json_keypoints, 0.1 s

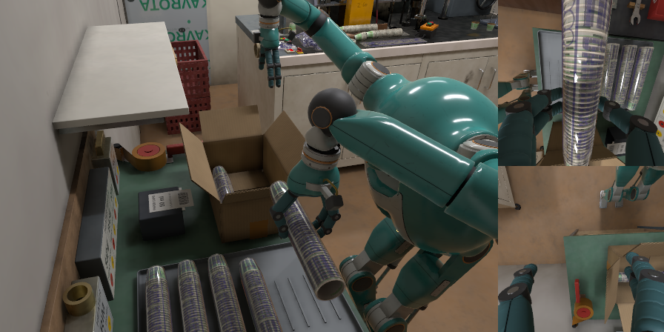R 354 -383 283, 0 -2 -100, 0 100 -2, 126, tips 0 -75 146, 12 74 147, -12 74 147. L 484 268 235, 15 1 -99, 99 0 15, 45, tips 0 31 145, 12 -31 147, -12 -32 147. Base. Camera 700 753 727, -20 -81 -56, -97 24 0
{"right": {"points": [354.8, -380.7, 403.4, 354.6, -456.2, 284.9, 354.0, -310.1, 281.9], "thumb": [0.0, -74.9, 145.6], "index": [11.5, 73.7, 146.7], "middle": [-11.5, 73.7, 146.7]}, "left": {"points": [466.1, 267.0, 353.8, 516.1, 267.9, 240.0, 451.9, 267.6, 230.3], "thumb": [0.0, 30.5, 145.4], "index": [11.5, -31.5, 146.8], "middle": [-11.5, -31.6, 146.8]}, "base": [0.0, 0.0, 0.000]}

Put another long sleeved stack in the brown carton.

{"right": {"points": [354.8, -380.9, 403.3, 354.5, -456.4, 284.7, 354.0, -310.3, 281.8], "index": [11.5, 73.6, 146.8], "middle": [-11.5, 73.6, 146.8]}, "left": {"points": [472.4, 234.9, 388.6, 511.0, 236.1, 272.3, 461.0, 236.0, 266.6], "thumb": [0.0, 21.5, 143.2], "index": [11.5, -23.9, 145.7], "middle": [-11.5, -24.0, 145.7]}, "base": [0.0, -0.1, 0.000]}
